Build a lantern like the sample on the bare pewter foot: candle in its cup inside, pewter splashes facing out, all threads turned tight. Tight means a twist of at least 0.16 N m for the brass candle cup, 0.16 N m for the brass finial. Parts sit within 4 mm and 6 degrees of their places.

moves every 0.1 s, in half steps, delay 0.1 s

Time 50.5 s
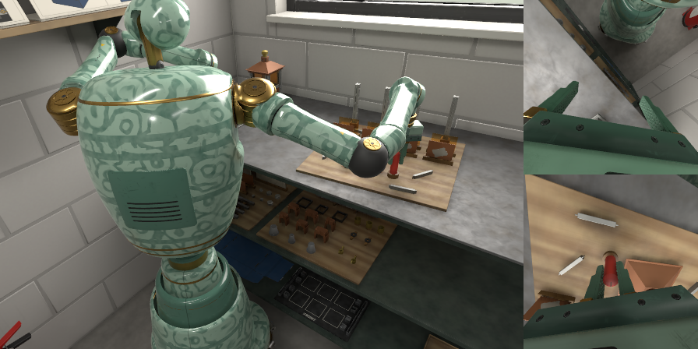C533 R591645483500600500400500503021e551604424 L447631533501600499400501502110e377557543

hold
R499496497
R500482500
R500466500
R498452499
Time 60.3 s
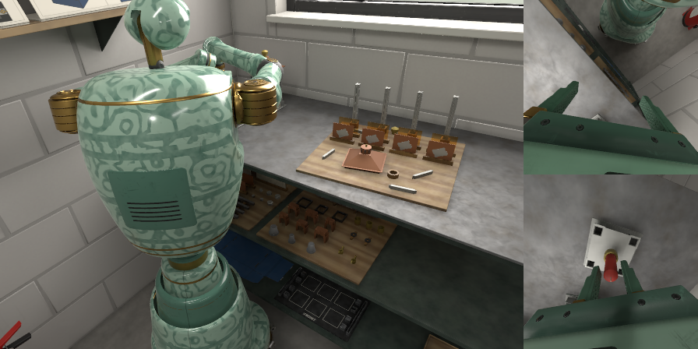C533 R447632595500600500401500514036e499589546 L447631533501600499400501502110e378596547

R498458499
R499472497
R501486498
hold
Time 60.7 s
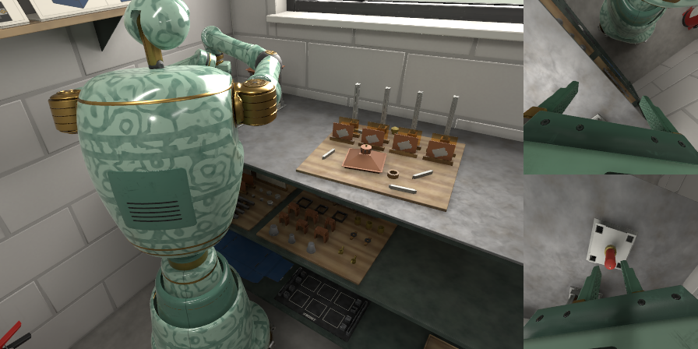C533 R447624595500600500401500514036e498583546 L447631533501600499400501502110e378596547

hold
hold
B500497503
B502486511
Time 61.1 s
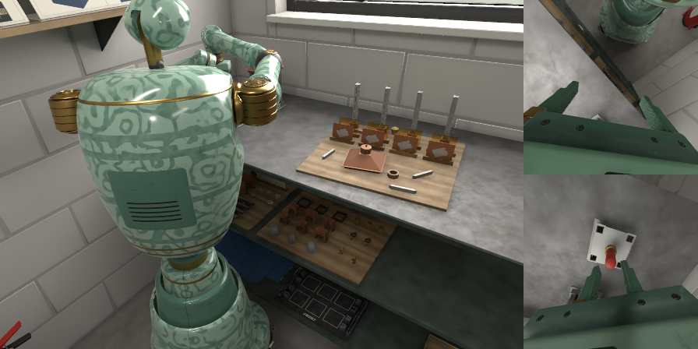C533 R447623595500600500401500514036e498583546 L447631533501600499400501502110e378596547

B504472523
B505460534
B506454539
B506455538
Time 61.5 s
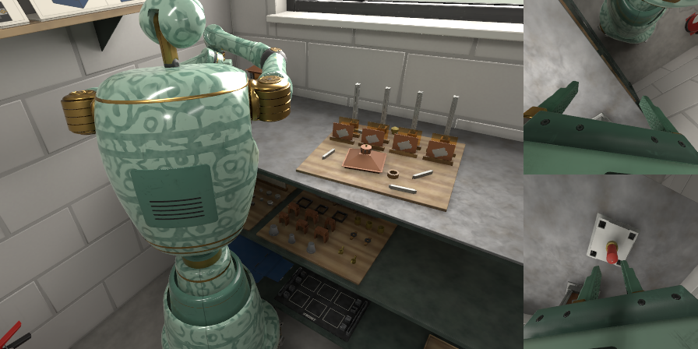C533 R449623598500600500400500506036e503583551 L454631536501600499400501494110e383596545

B505463531
B504476521
B502490509
hold
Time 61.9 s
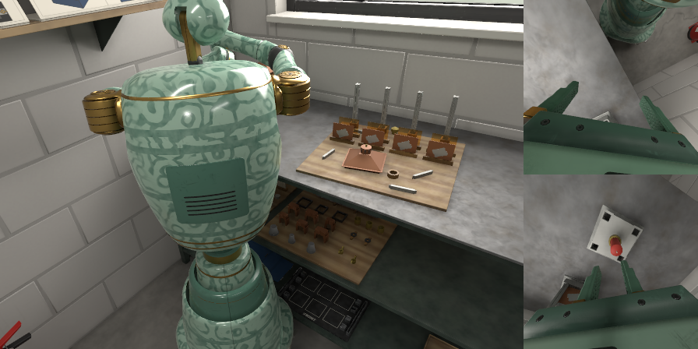C533 R451623601500600500400500498036e509583560 L461631540501600499401501486110e390596543

hold
hold
hold
hold
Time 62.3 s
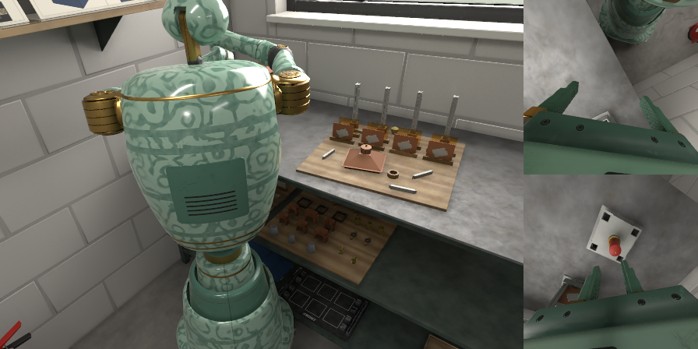C533 R451623601500600500400500498036e509583560 L461631540501600499401501486110e390596543

hold
hold
hold
L482504497499496502500e480492500
L461510494499492502500e459482500
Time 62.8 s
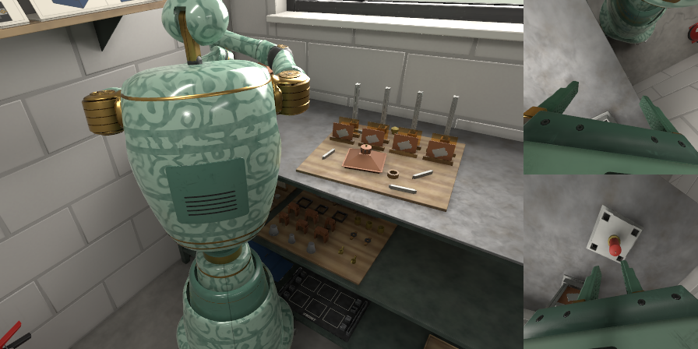C533 R451623601500600500400500498036e509583560 L460631540501600499401501486110e390596543

L442516493500488500500e434478496
L425520492500486500500e417476490
L411524490500482500500e404484480
L401528488499480502500e400502470
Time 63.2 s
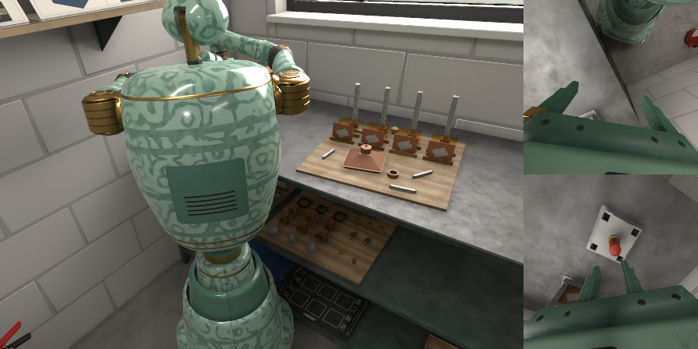C533 R451623601500600500400500498036e509583560 L449634539501600500402501478110e377592542

L396530488499480502500e398518458
L396530488499480502500e398524449
L396530488499480502500e402524440
L397532486499480502500e406524431
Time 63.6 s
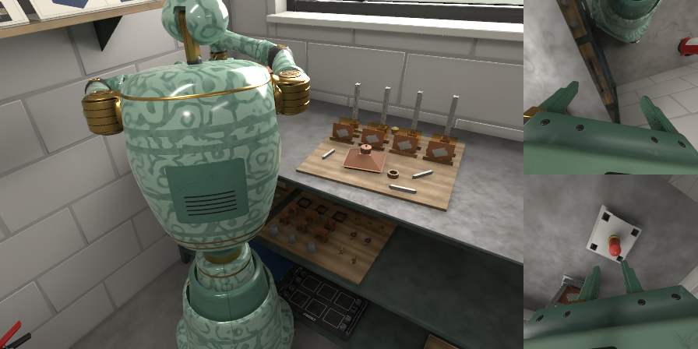C533 R451623601500600500400500498036e509583560 L427640537501600500407501464110e355595533

L402540480499480502500e411528423
L411550475499482502500e423534417
L424562465501484503500
L438572456501488503500
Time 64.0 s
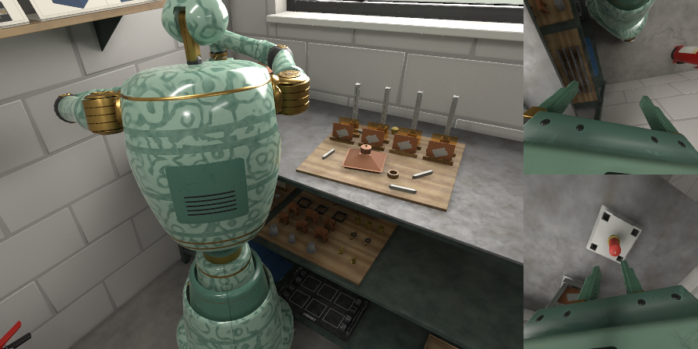C533 R451623601500600500400500498036e509583560 L406649533501600500413500451110e335602517

L452582449500492500500
L462584447500494500500
L469586445499494502500e479548421
L472588444499494502500e485544424
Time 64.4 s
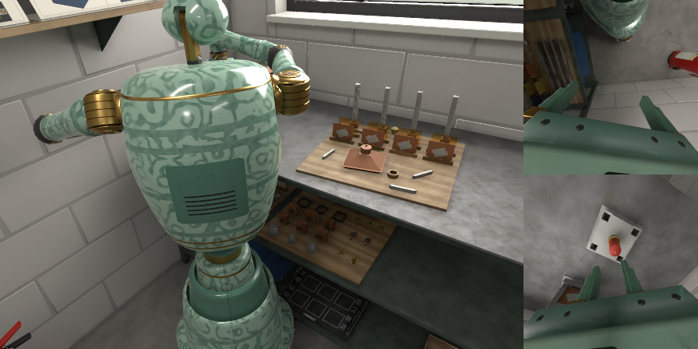C533 R451623601500600500400500498036e509583560 L395667523501600500417500445110e326611499

L474588445
L474586445502496501500
L474586445502494501500
L474586445
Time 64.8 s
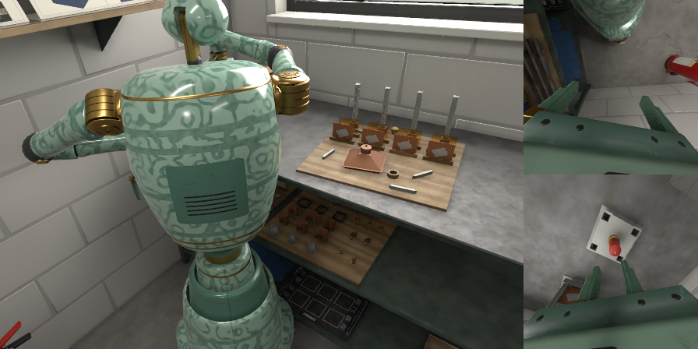C533 R451623601500600500400500498036e509583560 L389686512500600499419500442110e323618483

L473588442500496500500
L472586444500494500500
L474586445
L475586446503496499500
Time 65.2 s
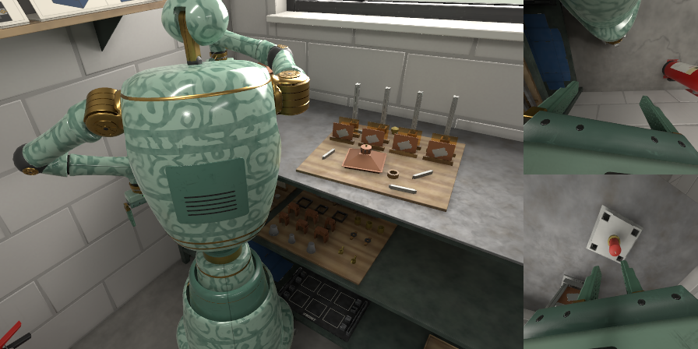C533 R451623601500600500400500498036e509583560 L383705500500600499421499438110e323620473

L474586445501496498500
L474584445500496500500
L474586445500494500500
L474586445e516526487
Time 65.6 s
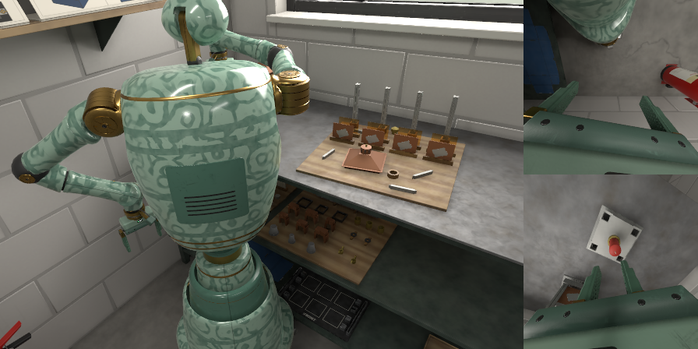C533 R451623601500600500400500498036e509583560 L377725488500600500423500436110e324624467

L478576451502496501500
L481564459
L484548467500498500500
L490532478500498500500
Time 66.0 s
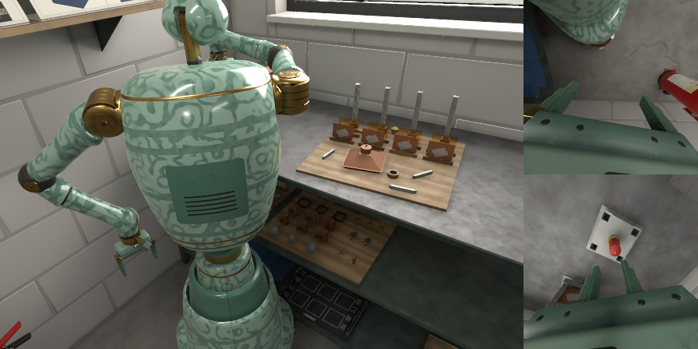C533 R451623601500600500400500498036e509583560 L372742477500600500425500434110e328630463

L494516489
hold
L500500500
hold
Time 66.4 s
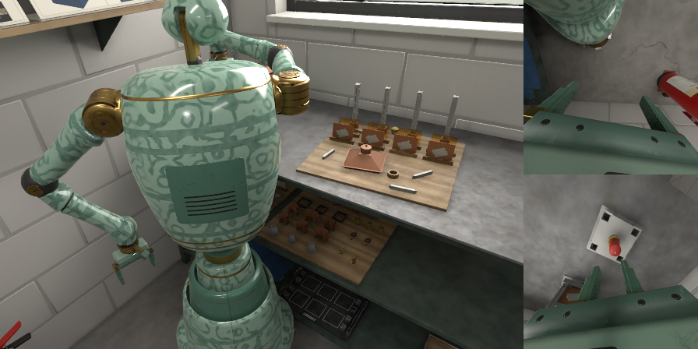C533 R451623601500600500400500498036e509583560 L371746474500600500426500433110e330632462

hold
R501490498e502482496 L500492500e501494487
R501474498e501460492 L499478502e506482470
R502458496502500501500e497444488 L500464500e508468460
R500448496e494438484 L500452500e509460458
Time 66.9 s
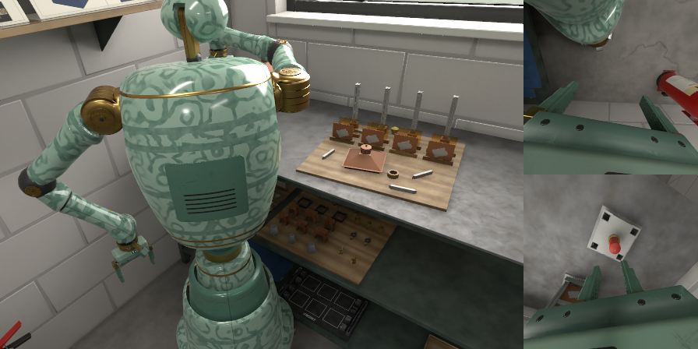C533 R451620601500600500400500498036e509578560 L371743475500600500426500433110e330631459

R501442498e490436483 L500442500e505454459
R500450500e491446485 L500450500e505458467
R500458500e490456487 L500458500e508464477
R501460498e490458487 L500460500e508464477
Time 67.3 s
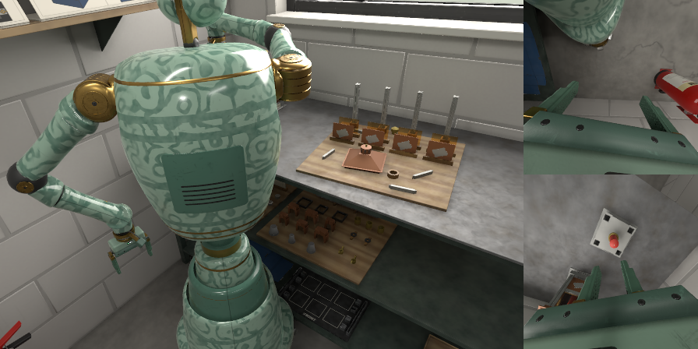C533 R451608601500600500400500498036e507565556 L371732475500600500426500433110e332621451

R501458498e490458487 L501458498e508464477
R500460500e490460489 L501460498e509464480
R500460500e488460488 L501458498e510464478
R500460500e488460488 L501458498e511464474
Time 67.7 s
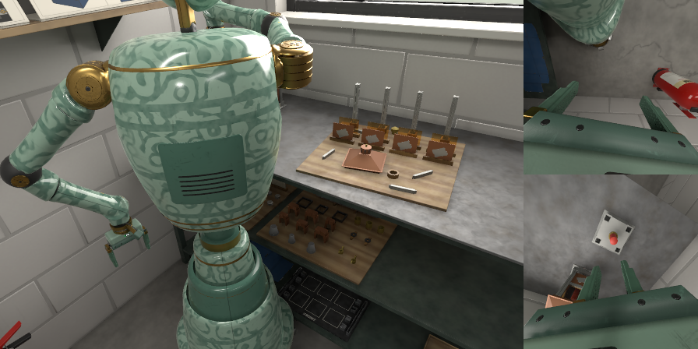C533 R451599601500600500400500498036e505556553 L371723475500600500426500433110e333614447

R500464500500500500500e488464488 L501462498e516468474
R500474500e489470491 L501472498e519474476
Le518490479
R502500501 L501498498
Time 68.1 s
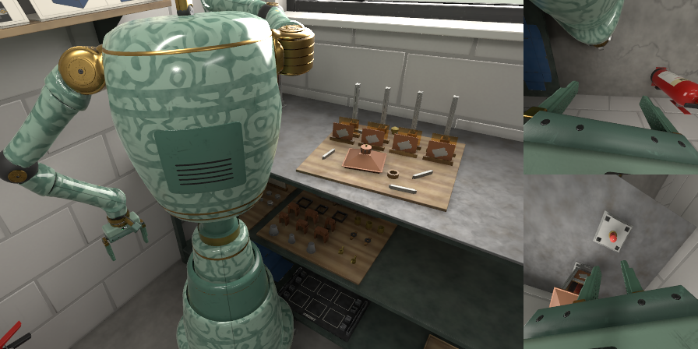C533 R451593601500600500400500498036e502548551 L371716475500600500426500433110e336607441

hold
R500496500500500500500
hold
R501496498500500500497
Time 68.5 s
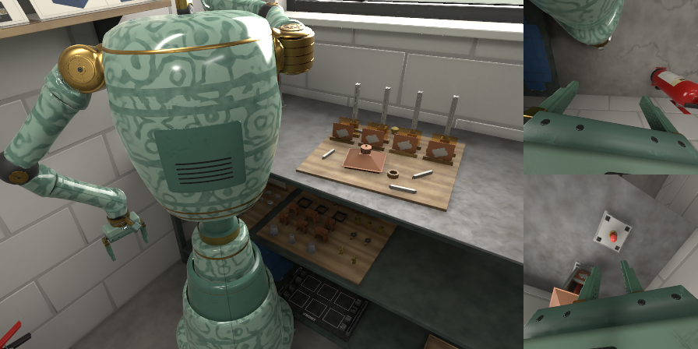C533 R451593601500600500400500498036e502548551 L371716474500600500426500433110e338607440

R510490498498498499497 L500498500
R523480492498494499500
R547484483498492499500
R568494475498490499500
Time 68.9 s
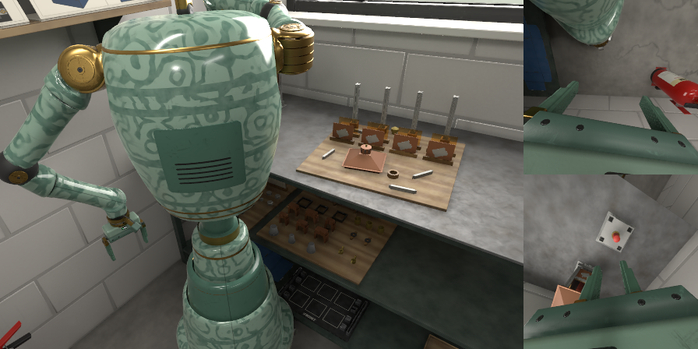C533 R453591600500600499400500496033e505547551 L371716474500600500426500433110e337607440

R588504468496488500500
R598506464494486499500
R604506462494486499500
R604506462494486499500
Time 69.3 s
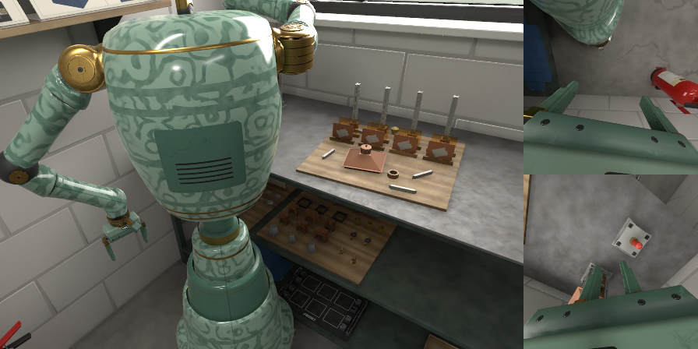C533 R473591593500600497401500486033e526548551 L371716474500600500426500433110e337607440

R604506462494486498500
R604508462494484498500e589514464
R604508462494486499500e585516460
R604506462494486499500e581510454
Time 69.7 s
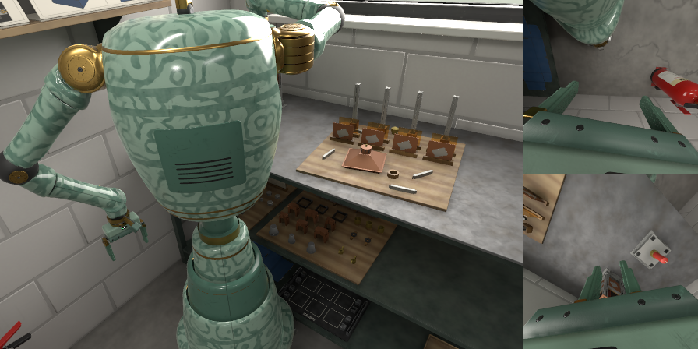C533 R495593585501600494403500475033e547550544 L371716474500600500426500433110e337607440

R605506463494486498500e576508450
R604506462494486498500
R604508462493486497500
R604506462494484498500
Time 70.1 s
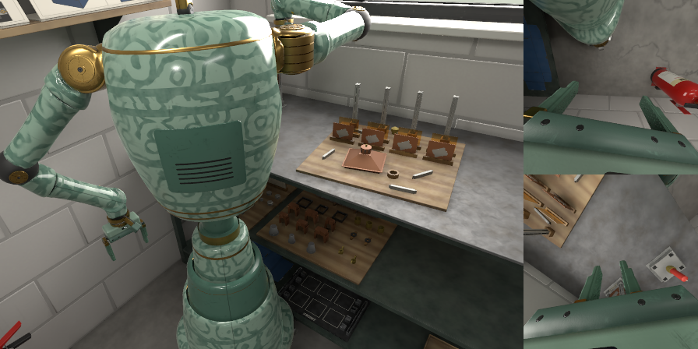C533 R517594577503600492406500465033e564552533 L371716474500600500426500433110e338607440

R605506463494484498500
R605506463495486496500
R605506463495486496500
R604506462494486498500
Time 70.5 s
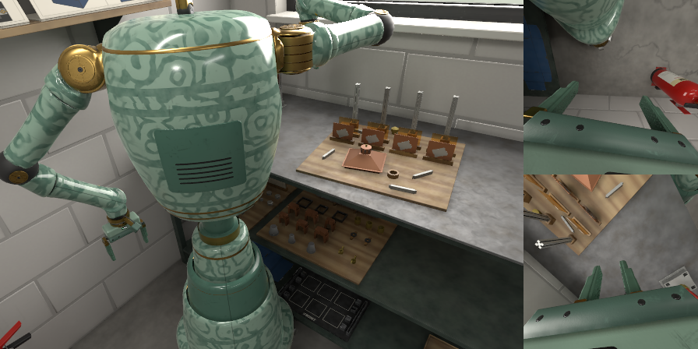C533 R539596569506599489411500454033e577554519 L371716474500600500426500433110e337607440

R604506462494486498500
R604506462495486496500
R604506462497486497500
R603506464497486497500
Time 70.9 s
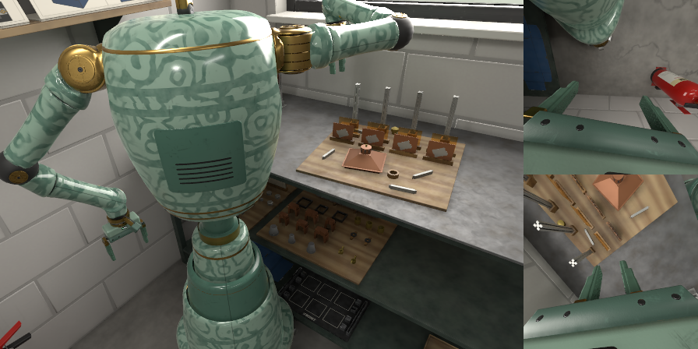C533 R561597560508599487416500445033e585554504 L371716474500600500426500433110e337607440

R605506465495486496500
R603506464495486496500
R604506462497486497500
R603506464497486497500
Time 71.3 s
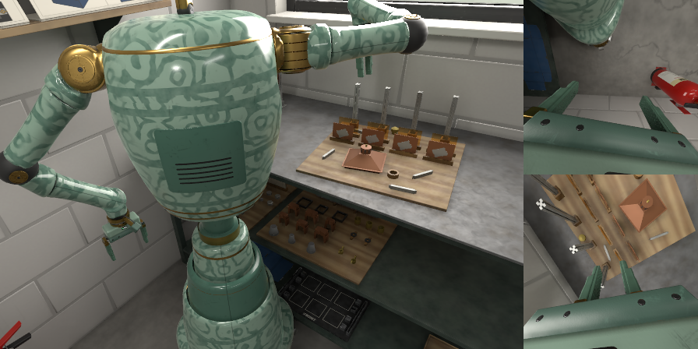C533 R584599553512598485423500436033e589553491 L371716474500600500426500433110e337607440

R603504464497486497500
R603506464497486497500
R603506464497486497500
R604506462498484495500
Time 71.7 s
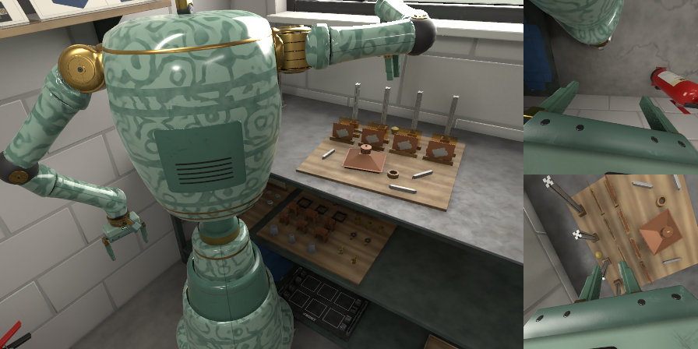C533 R606600545515598485430499429033e591552482 L371716474500600500426500433110e337607440

R603506464498484495500
R602506466498486495500
R602506466498486495500e503508499
R602504466498486495500e500508504
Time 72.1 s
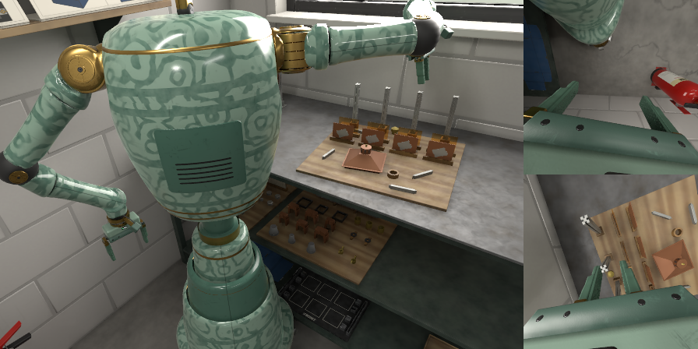C533 R628602537519597484438499421033e591552478 L371716474500600500426500433110e337607440

R592506468498486495500e501506509
R580510471498488495500e501506513
R550520485500490496500
R520530498
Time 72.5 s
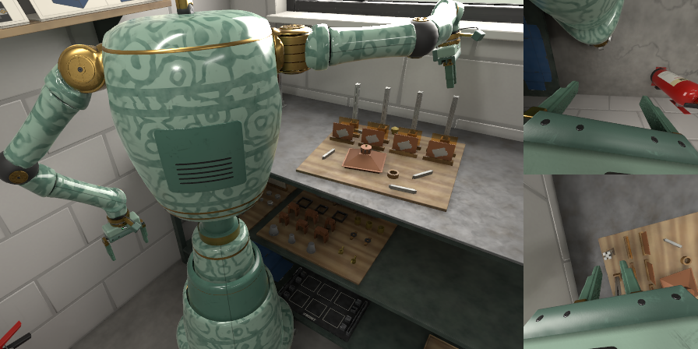C533 R647604529522596485446499416033e591553480 L371716474500600500426500433110e337607440

R504522502
R499508502
hold
hold
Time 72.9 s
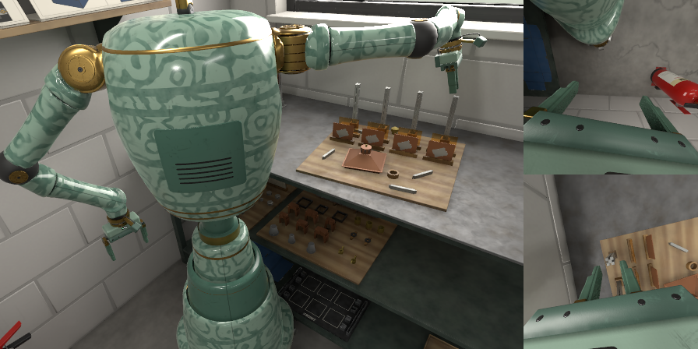C533 R648608530524596485447500415033e591554480 L371716474500600500426500433110e338607440

hold
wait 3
R503516497
R509534495
R514552493
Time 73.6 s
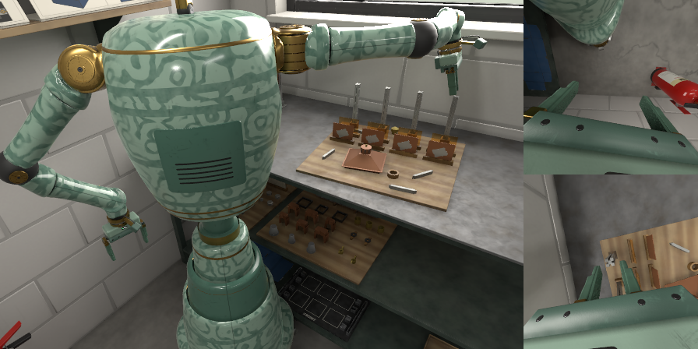C533 R649610529524596485447500415033e591554481 L371716474500600500426500433110e338607440

R516558489
R513552490
R509538495
R505518498
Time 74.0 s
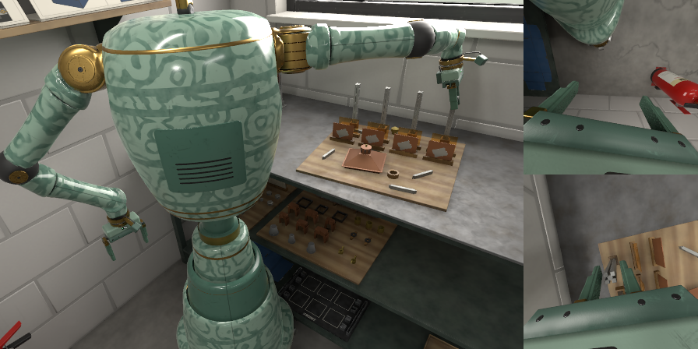C533 R652622527523596485447500415033e591555483 L371716474500600500426500433110e338607440

R503504499
hold
hold
R498498499500498500467
hold
